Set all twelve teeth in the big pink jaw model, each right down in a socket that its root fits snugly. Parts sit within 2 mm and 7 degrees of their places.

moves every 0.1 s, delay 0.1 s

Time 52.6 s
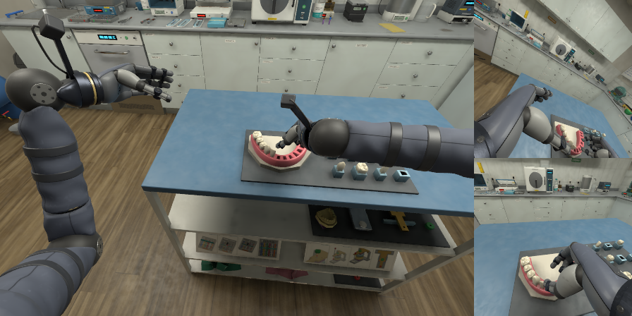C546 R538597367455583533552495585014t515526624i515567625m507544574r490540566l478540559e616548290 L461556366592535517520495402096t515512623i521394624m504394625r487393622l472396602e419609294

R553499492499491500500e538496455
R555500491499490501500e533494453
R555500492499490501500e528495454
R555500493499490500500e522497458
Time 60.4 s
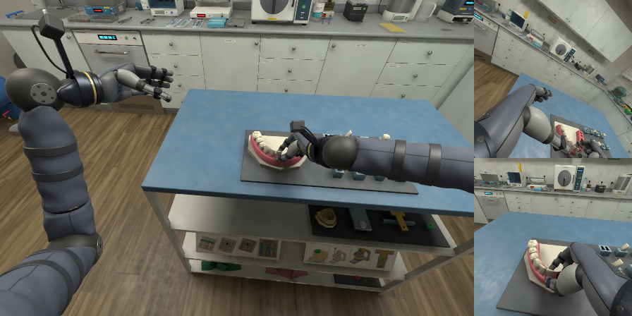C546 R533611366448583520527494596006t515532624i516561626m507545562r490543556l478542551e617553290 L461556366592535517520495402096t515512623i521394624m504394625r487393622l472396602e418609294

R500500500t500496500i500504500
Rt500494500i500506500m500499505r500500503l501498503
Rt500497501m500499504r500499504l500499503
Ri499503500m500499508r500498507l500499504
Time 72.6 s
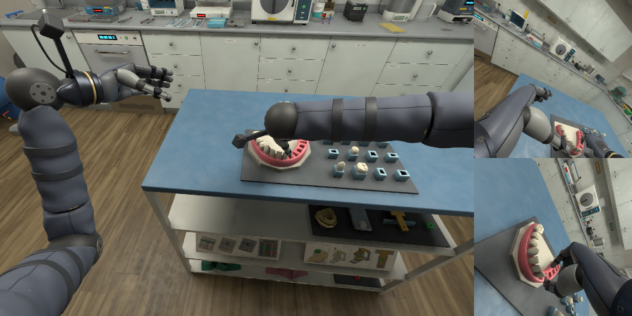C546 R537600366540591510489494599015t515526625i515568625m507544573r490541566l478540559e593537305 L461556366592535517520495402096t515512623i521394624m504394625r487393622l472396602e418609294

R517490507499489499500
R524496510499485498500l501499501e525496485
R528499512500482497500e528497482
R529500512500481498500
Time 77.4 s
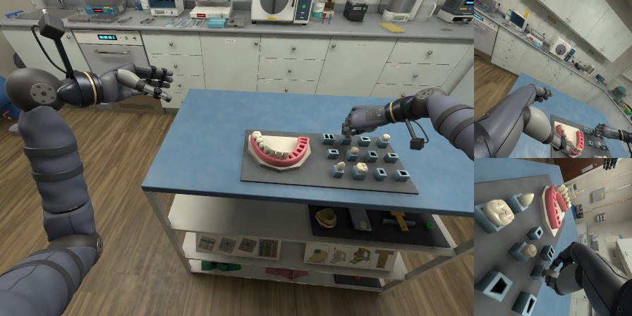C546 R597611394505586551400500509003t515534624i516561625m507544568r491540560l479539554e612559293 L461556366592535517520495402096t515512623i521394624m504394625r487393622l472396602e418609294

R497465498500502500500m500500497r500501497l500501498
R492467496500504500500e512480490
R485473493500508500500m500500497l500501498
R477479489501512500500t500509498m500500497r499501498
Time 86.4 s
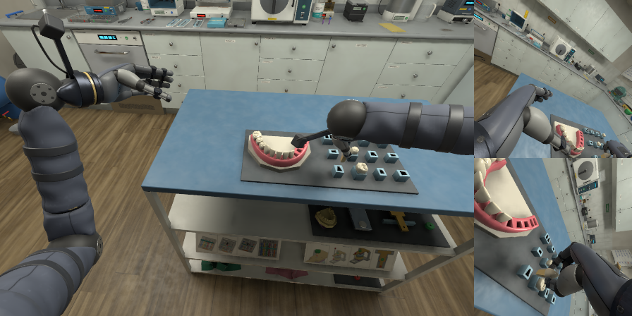C546 R575597360551586499503500600006t515531624i516562625m507543566r490540558l479541553e614536291 L461556366592535517520495402096t515512623i521394624m504394625r487393622l472396602e418609294

R474491507500482500500m500501498r500501499l500501499e496494502
R472497508500481500500e496496503
R472500508500480500500e497499503
R472500508501480501500m500501499r499502499e497501503
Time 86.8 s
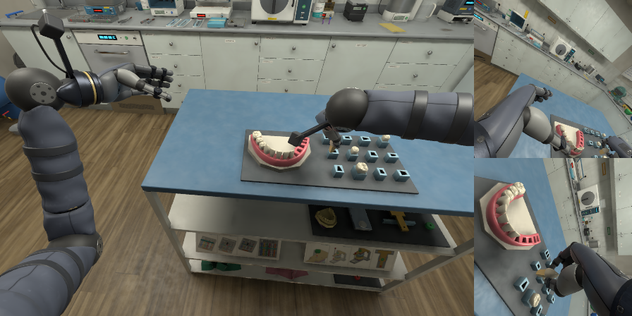C546 R565594363551586510481500598007t515531624i516562625m507544564r490541557l478542552e613534291 L461556366592535517520495402096t515512623i521394624m504394625r487393622l472396602e418609294

R473501508501480501500e499503502
R474500508501480501500e497502503
R475500507501481501500
R478500506501483500500
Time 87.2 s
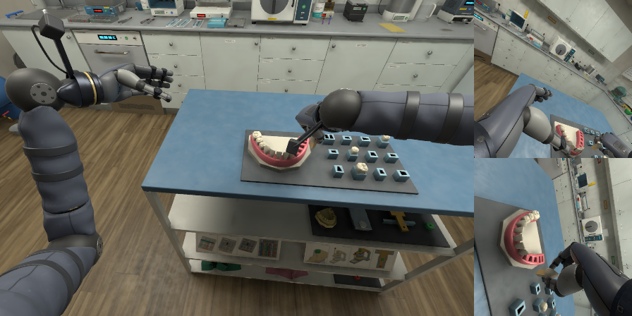C546 R553594367545586525453499588007t515531624i516562625m507545563r490543556l478542551e611535293 L461556366592535517520495402096t515512623i521394624m504394625r487393622l472396602e418609294

R484500505500488500500
R490500503500492501500
R495501501
R499502500
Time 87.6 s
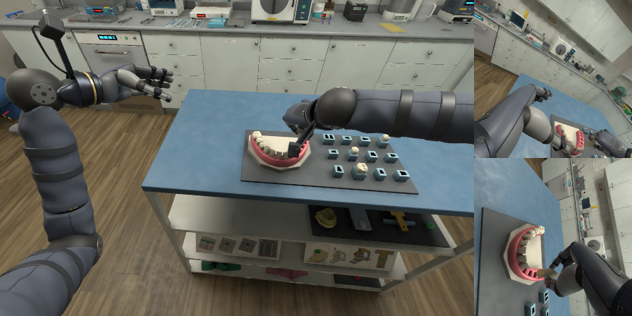C546 R546594369539586534437498577007t515531624i516562625m507545563r490543556l478542551e610536294 L461556366592535517520495402096t515512623i521394624m504394625r487393622l472396602e418609294

hold
hold
hold
R500505500
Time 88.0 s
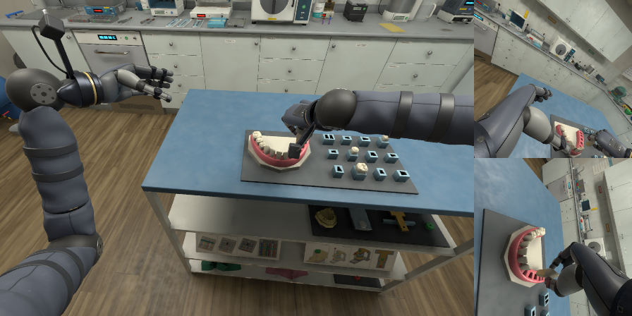C546 R545595370538586534436498577007t515531624i516562625m507545563r490543556l478542551e610536294 L461556366592535517520495402096t515512623i521394624m504394625r487393622l472396602e418609294

R500510500
R500515500
R500517500
R500517500
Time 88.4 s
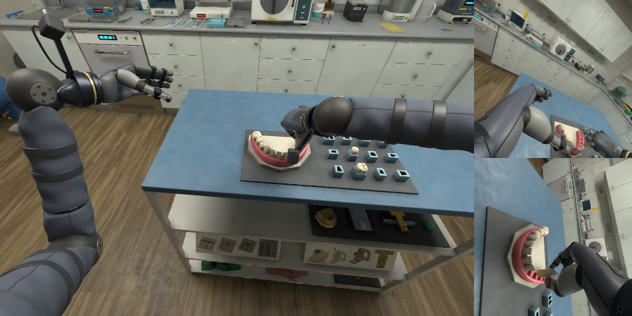C546 R545600370538586534436498577007t515531624i516562625m507545563r490543556l478542551e610539295 L461556366592535517520495402096t515512623i521394624m504394625r487393622l472396602e418609294

R500515500e497505503
R500514500t502511497
R500513499
R501514499
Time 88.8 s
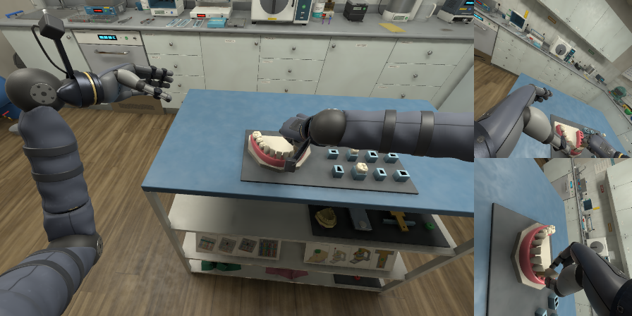C546 R545606370538586534436498577007t515531624i516562625m507545563r490543556l478542551e609541296 L461556366592535517520495402096t515512623i521394624m504394625r487393622l472396602e418609294

R501512500t502508498i501492498
R500510500t500503499i500497499
R500506500t500499500i500501500
R500503500t500498500i500502500
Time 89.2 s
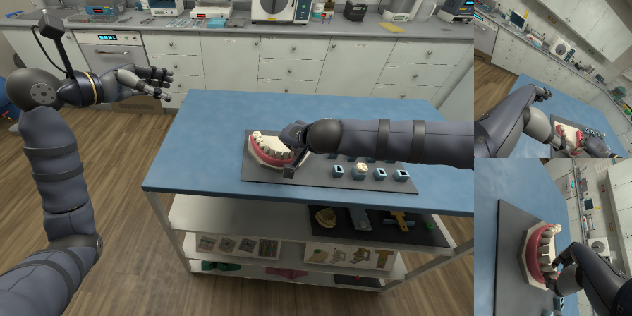C546 R545611370538586534436498577009t515530624i516563625m507545563r490543556l478542551e609545296 L461556366592535517520495402096t515512623i521394624m504394625r487393622l472396602e418609294

Rt500497500i500503500
Rt500496500i500504500
Rt500495500i500505500m500499505r500498504l501498502
Rt500497500m500499506r500499503l500499503
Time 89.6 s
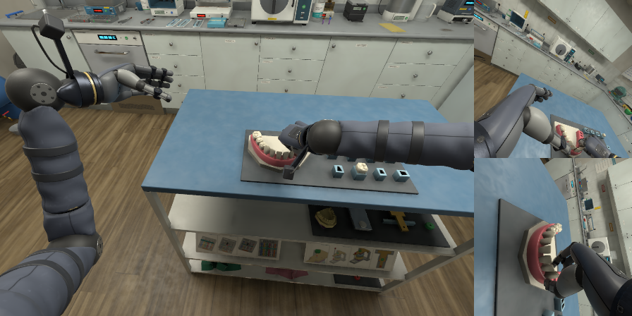C546 R545611370538586534436498577014t515527624i516566626m507545563r490543556l478542551e609545296 L461556366592535517520495402096t515512623i521394624m504394625r487393622l472396602e418609294

R500498499m500500506r500498507l501498506
R500494499m500500506r500500504
R500487500i499500500m500500502l500500503
R500478500m500500502r500500502l500500502
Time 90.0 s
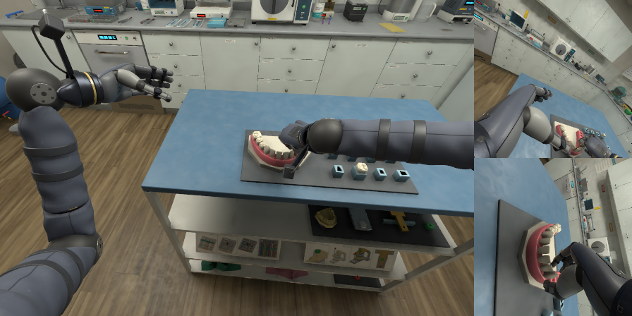C546 R545609369538586534436498577017t515525624i516569626m507544571r490541563l479539557e609544296 L461556366592535517520495402096t515512623i521394624m504394625r487393622l472396602e418609294

R501472500t500499500i499501500m499500502r500500502l500500502
R506475501500503500500i500501500m499499503r500500502e502485496
R513482502500506500500m500500502r500500502e502487496
R523490504500511500500m500500502
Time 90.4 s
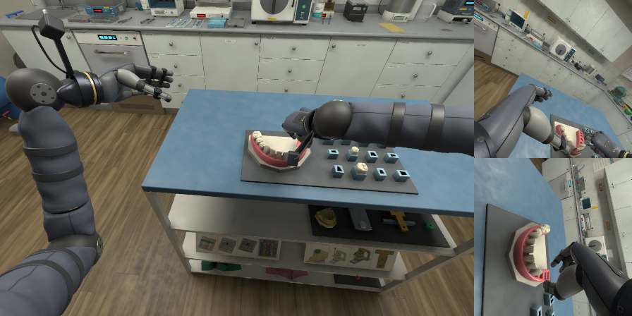C546 R547599370539586533438498579018t515524624i515570626m506543573r490541565l478539559e610539295 L461556366592535517520495402096t515512623i521394624m504394625r487393622l472396602e418609294

R531496505499515500500m500500501r500499501
R536499506499517499500
R539499507499518499500
R539500507500518500500e504500496
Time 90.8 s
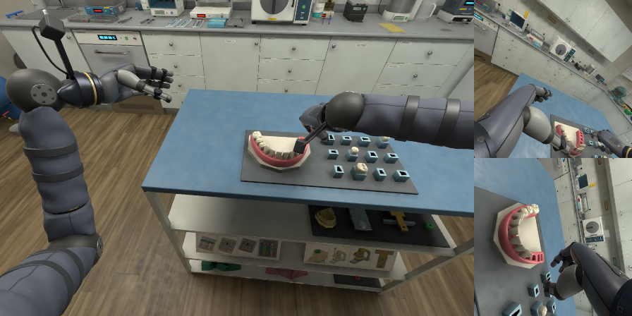C546 R563598372546586521460499592018t515524624i515571626m506543574r490540566l478539559e613538292 L461556366592535517520495402096t515512623i521394624m504394625r487393622l472396602e418609294

R539500506500518500500e504499496
R539499506500518499500e503500497
R539499507499518499500e501500499
R538500507499518499500
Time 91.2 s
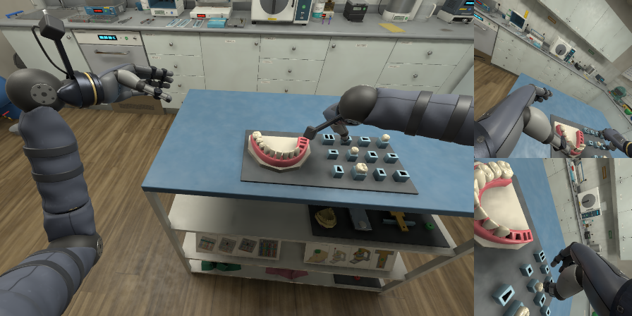C546 R580598374551586508486500599018t515524624i515571626m506543574r490540566l478539559e615538290 L461556366592535517520495402096t515512623i521394624m504394625r487393622l472396602e418609294

R535501506500517499500
R529504504500514500500
R522508504500510500500
R513515502500506499500
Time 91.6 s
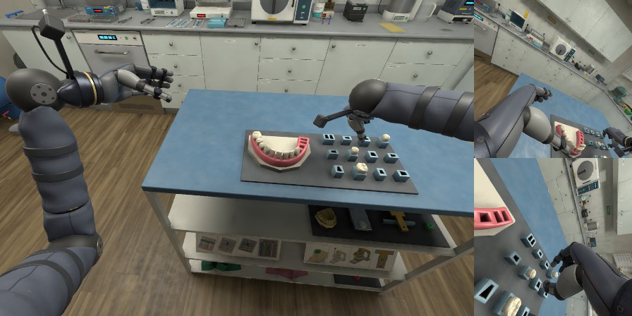C546 R592599376551586497505500600018t515524624i515571626m506543574r490540566l478539559e615539290 L461556366592535517520495402096t515512623i521394624m504394625r487393622l472396602e418609294

R505520501500503499500e497507504
R501516500e498503502
R500511500
hold
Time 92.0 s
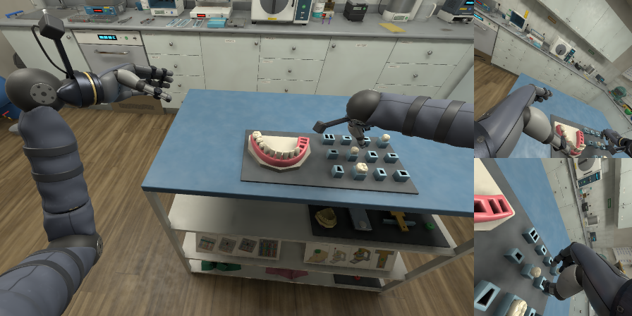C546 R594606376552586495509500600018t515524624i515571626m506543574r490540566l478539559e614542292 L461556366592535517520495402096t515512623i521394624m504394625r487393622l472396602e418609294

hold
hold
R500507499
R500515499
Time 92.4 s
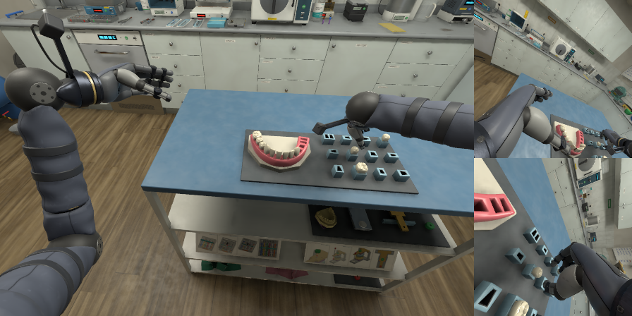C546 R594606377552586495509500600018t515524624i515571626m506543574r490540566l478539559e614542292 L461555366592535517520495402096t515512623i521394624m504394625r487393622l472396602e418609294

R500518500
R500517500t500503500i500495500
R500514500t500504501i500494500
R500509500i500494500
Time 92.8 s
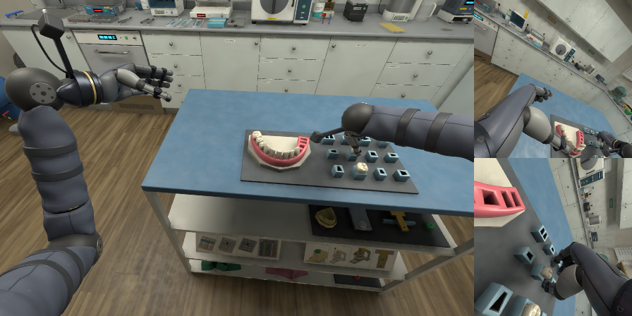C546 R594614376552586495509500600016t515525624i515569626m506543574r490540566l478539559e613545293 L461556366592535517520495402096t515512623i521394624m504394625r487393622l472396602e418609294

R500504500t500504500i500494500
Rt500506500i500494500
Ri501493500
Rt500504499i500495499
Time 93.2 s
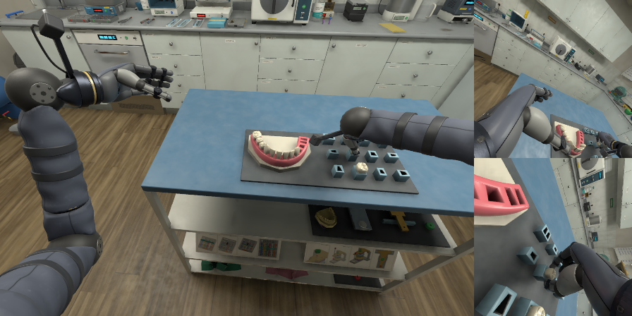C546 R594615376552586495509500600010t515529625i515564626m506543574r490540566l478539559e613547293 L461556366592535517520495402096t515512623i521394624m504394625r487393622l472396602e418609294

Rt501508497i502491496m500500498r500500498l501500499
Rt501512496i502487495m500500497r500500497l501500497
Ri502488496
Rm500500497r500500497
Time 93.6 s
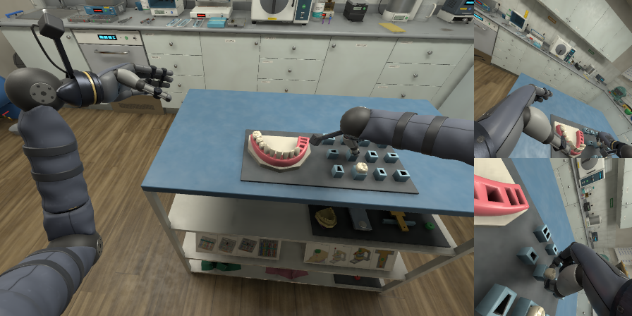C546 R594615376552586495509500600009t515529624i516562625m506544572r490540564l479539557e613547293 L461556366592535517520495402096t515512623i521394624m504394625r487393622l472396602e418609294

Rt501508498i501492498m500500497r500500497l500500498
Rt501505499i501495499m500500497l500500498
R500497500m500500497r500501497l500500498
R500491500m500500497l500501498
R500481500t500505499
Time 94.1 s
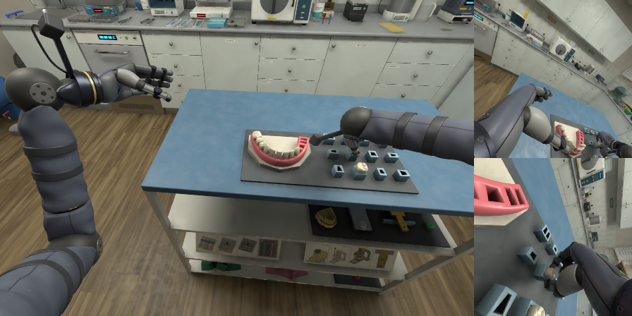C546 R594615376552586495509500600009t515529624i516563626m506544568r490540560l479540555e613546293 L461556366592535517520495402096t515512623i521394624m504394625r487393622l472396602e418609294

R500472499
R498467499500499500500e502482496
R495465499500497500500
R489469499500493500500
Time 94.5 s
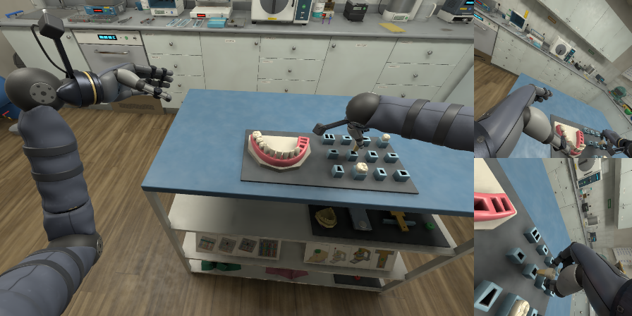C546 R594605376552586496509500600009t515529625i516563626m506544566r490541559l478541553e614542291 L461556366592535517520495402096t515512623i521394624m504394625r487393622l472396602e418609294

R483477498500489500500
R477486498500485500500
R473494497500483500500
R471498497500481500500
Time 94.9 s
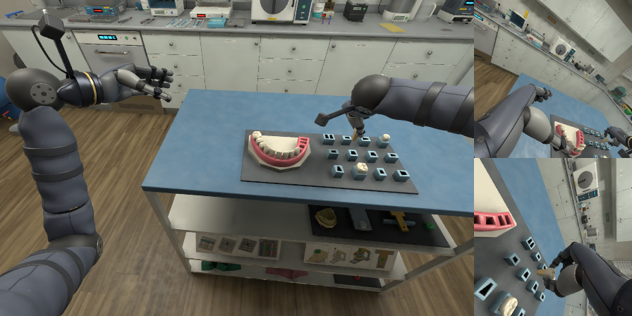C546 R586594376552585505490500600009t515529625i516563626m506544566r490541559l478541553e616537289 L461556366592535517520495402096t515512623i521394624m504394625r487393622l472396602e418609294

R470500497500481500500e501496498
R470501497499481500500
R470500497500481500500
R471500497500481501500
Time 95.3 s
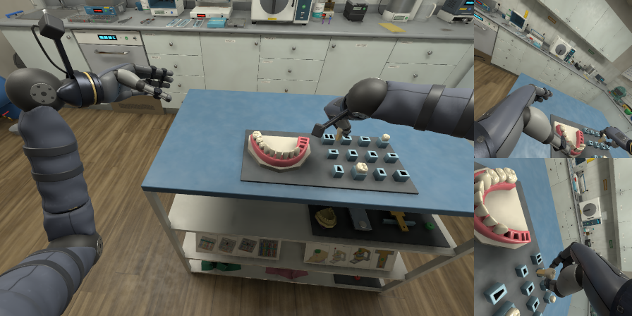C546 R574594375549585518466500594009t515529625i516563626m506544566r490541559l478541553e616536289 L461556366592535517520495402096t515512623i521394624m504394625r487393622l472396602e418609294

R471500496500481501500
R471500496500480501500
R471500497500480500500
R473500498500482500500t501506498i500494498r500501500l500500501
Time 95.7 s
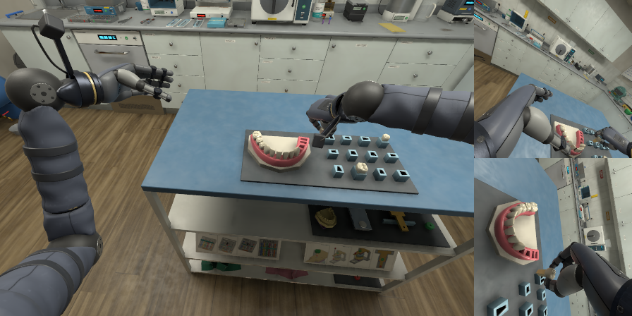C546 R560594374540586532438500578009t515529625i516563626m506544566r490541559l478541553e616537289 L461556366592535517520495402096t515512623i521394624m504394625r487393622l472396602e418609294

R476500498500484500500e496496503
R482500498500487500500
R488499499500492501500
R493500499500496501500
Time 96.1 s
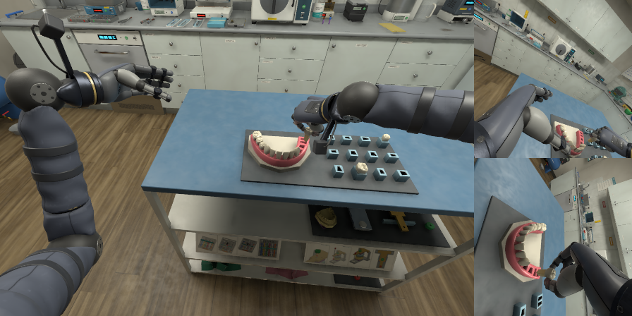C546 R551594374533585540422500563009t515529624i515562625m506544566r490542559l478541554e614536290 L461556366592535517520495402096t515512623i521394624m504394625r487393622l472396602e418609294

R497502500500498500500
hold
R500501500
hold
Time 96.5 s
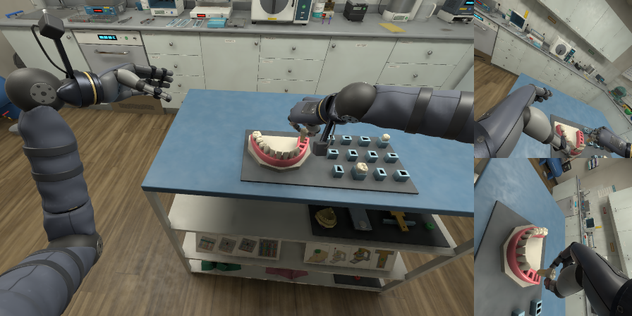C546 R549595374532585541421500561009t515529624i515562625m506544566r490542559l478541554e614536290 L461556366592535517520495402096t515512623i521394624m504394625r487393622l472396602e418609294

hold
R501505500
R501510500
R501515500
R500517500
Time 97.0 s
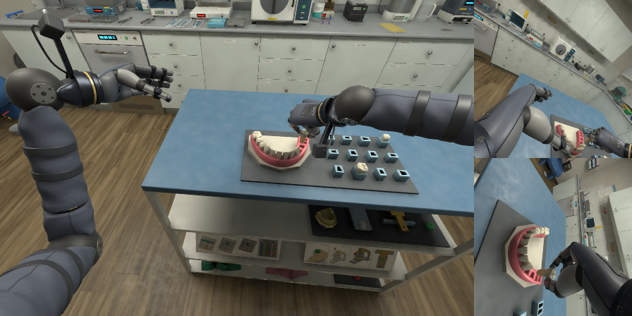C546 R549597374532585541421500561009t515529624i515562625m506544566r490542559l478541554e614537291 L461556366592535517520495402096t515512623i521394624m504394625r487393622l472396602e418609294

R500517500
R500515499
R500514499
R500514499
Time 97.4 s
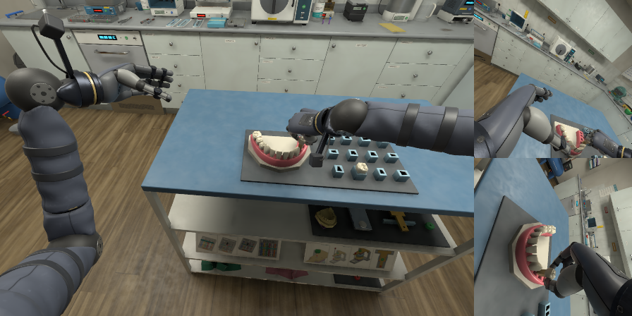C546 R549604374532585541421500561009t515529624i515562625m506544566r490542559l478541554e614542292 L461556366592535517520495402096t515512623i521394624m504394625r487393622l472396602e418609294

R500513500
R500512500t500504499i500496499
R500510500t500501500i500499500
R500506500t500499500i500501500
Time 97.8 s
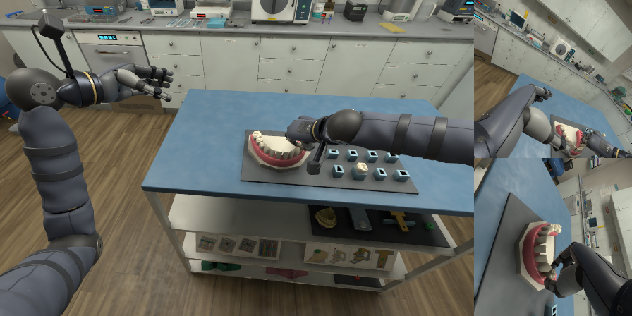C546 R549610374532585541421500561009t515529624i515563625m506544566r490542559l478541554e614545292 L461556366592535517520495402096t515512623i521394624m504394625r487393622l472396602e418609294

R500503500t500498500i500502500
Rt500497500i500503500
Rt500495500i500504500
Rt500497500i500505500m500500502r500499503l500500502
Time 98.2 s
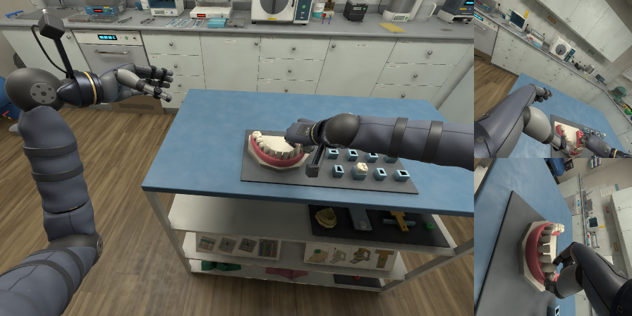C546 R549611374532585541421500561013t515527624i515565626m506544566r490542559l478541554e614546292 L461556366592535517520495402096t515512623i521394624m504394625r487393622l472396602e418609294

Rt500498500m500501504r500499505
Rl500500503
R500498500m500501504r500499503
R500492499m500500502r500500502e499492500
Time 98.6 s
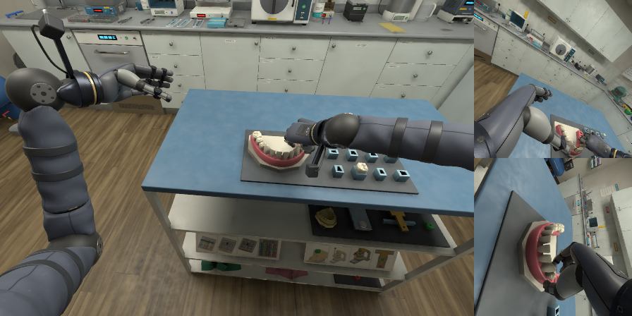C546 R549611374532585541421500561019t515524624i515570626m506544570r490541564l478540557e614546292 L461556366592535517520495402096t515512623i521394624m504394625r487393622l472396602e418609294

R500485499m500500502r500500502l500500501
R500476500m500500502
R504472501500501500500
R511475503500504500500l501499501
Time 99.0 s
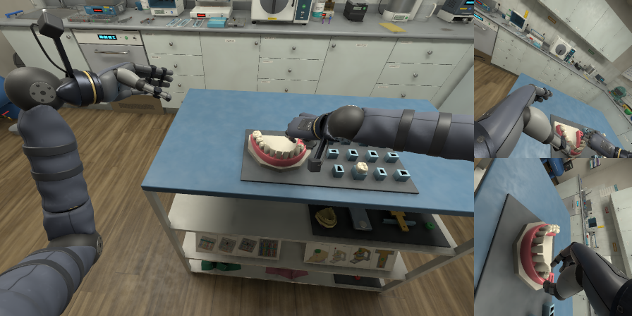C546 R550603374532585541421500561019t515524624i515570626m506544573r490541566l478540558e614540291 L461555366592535517520495402096t515512623i521394624m504394625r487393622l472396602e418609294

R521484505500508500500m500499501l501499502
R534492509501513499500l501499501
R543497511501517498500e507499493
R548500512502519498500e506500494
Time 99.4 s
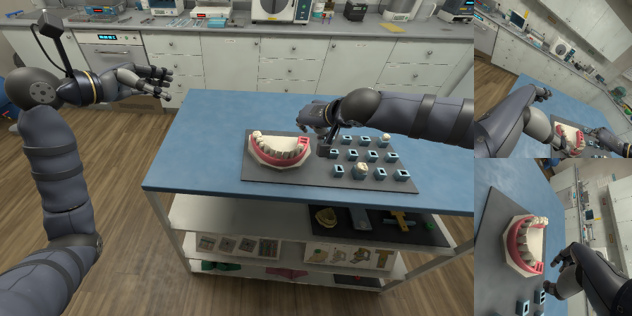C546 R558597376537585538428500570018t515524624i515570626m506544574r490541566l479539560e617539289 L461555366592535517520495402096t515512623i521394624m504394625r487393622l472396602e418609294

R550500513502519498500e505501495
R551500513501519498500e504502496
R550500513501519498500e502502498
R550501513501519498500e500501500
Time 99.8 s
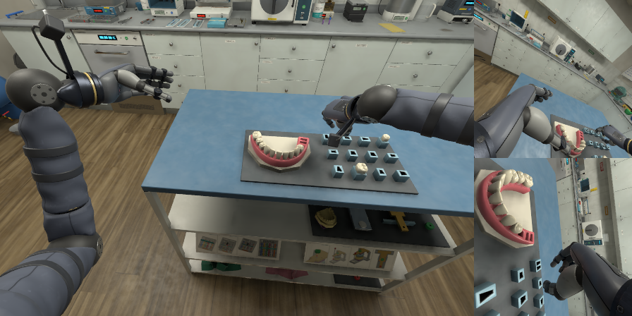C546 R583598382549583526453500588018t515524624i515570626m506543574r490541566l479539559e619540286 L461556366592535517520495402096t515512623i521394624m504394625r487393622l472396602e418609294

R551500514501519497500
R551499514501520497500
R550500513501520497500
R549500513500519497500
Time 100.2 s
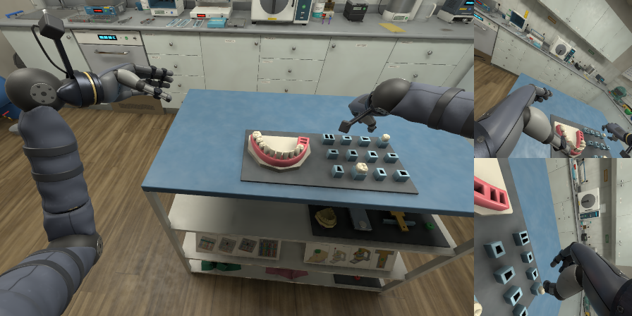C546 R605598387557581511481500598018t515524624i515570626m506543574r490541566l479539559e617541288 L461556366592535517520495402096t515512623i521394624m504394625r487393622l472396602e418609294

R547501513500517497500e489504512
R539504511501514498500e488502513
R529508508501511498500e489506512
R517514505500507499500
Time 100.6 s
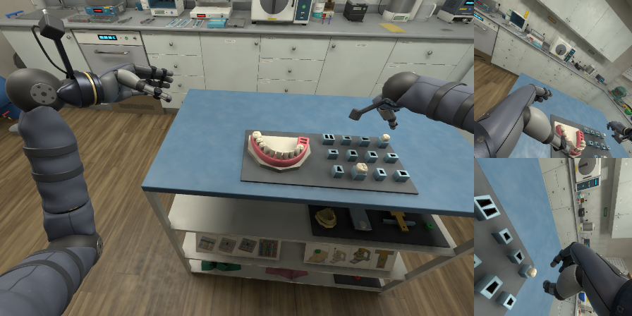C546 R623599391561579497505500600018t515524624i515570626m506543574r490541566l479539559e613543293 L461556366592535517520495402096t515512623i521394624m504394625r487393622l472396602e418609294

R508520502500503499500
R502518501
R501511500
R500505500
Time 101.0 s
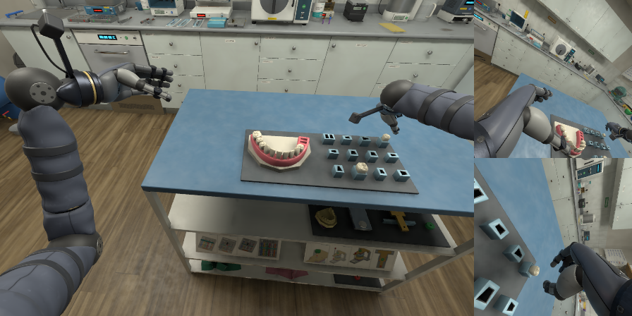C546 R627605392561579494509500600018t515524624i515570626m506543574r490541566l479539559e611546294 L461555366592535517520495402096t515512623i521394624m504394625r487393622l472396602e418609294

hold
hold
hold
R500506500
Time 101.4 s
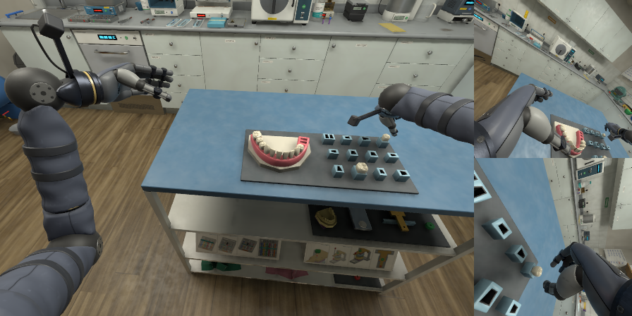C546 R627606392562579494509500600018t515524624i515570626m506543574r490541566l479539559e611547295 L461555366592535517520495402096t515512623i521394624m504394625r487393622l472396602e418609294

R500512500
R499516500
R499516500t500504500i500495500
R500513500i500494500
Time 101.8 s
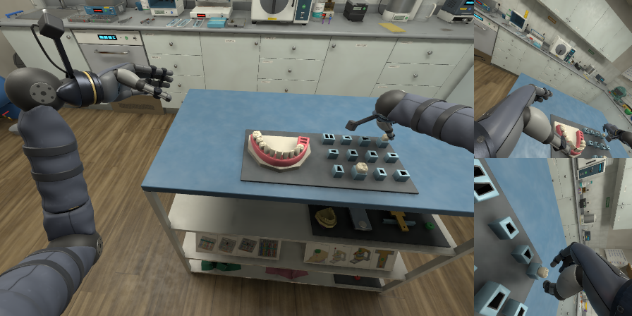C546 R627612392562579494509500600018t515524624i515570626m506543574r490541566l479539559e611549295 L461555366592535517520495402096t515512623i521394624m504394625r487393622l472396602e418609294

R500510499t500504500i500494500
Rt500504500i500494500
Ri500494500
R500500500t500504500i500499499
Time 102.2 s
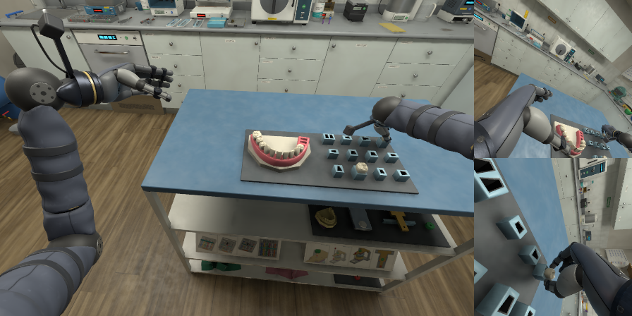C546 R627615392562579495509500600011t515528624i515564626m506543574r490541566l479539559e610551295 L461555366592535517520495402096t515512623i521394624m504394625r487393622l472396602e418609294

Rt500502499i501494498
Rt500507498i501490497m500500498r500500498l500500498
Rt501511497i502486496m500500497r500500497
Rm500500497l501500497
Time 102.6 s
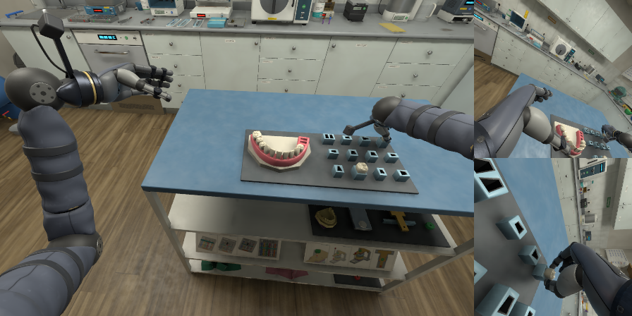C546 R627615392562579495509500600009t515529624i515562626m506543573r490540565l479539558e610551296 L461556366592535517520495402096t515512623i521394624m504394625r487393622l472396602e418609294

Rm500500497r500500497
R500499499m500500497r500500497l501501498
R500494499m500500497l500500498
R500487499m500500497r500500497l500500498
R500475500e502486498
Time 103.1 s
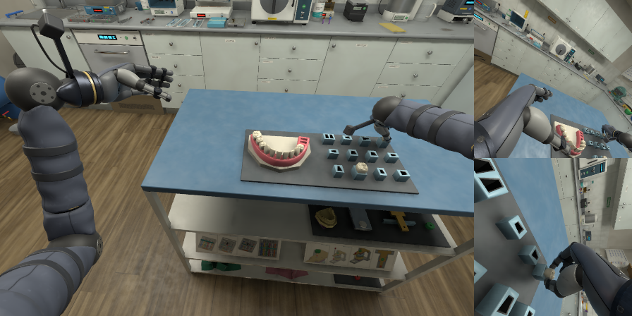C546 R627614392562579494509500600009t515529624i515562625m507544568r490540561l479540555e611550295 L461556366592535517520495402096t515512623i521394624m504394625r487393622l472396602e418609294

R499467500m500500497r500500497l500501498e503482496
R495465499500498500500e504481496
R490467497500496501500m500500497r500501498l500501498
R481474495500491500500
